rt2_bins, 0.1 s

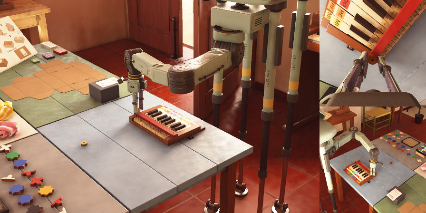R 493 -308 67, 0 0 -100, 90 43 0, 26. Base. Camera 1759 1063 999, -64 -62 -45, -68 73 -3

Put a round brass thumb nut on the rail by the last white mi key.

0 128 128 128 128 129 86 255 128 128 128
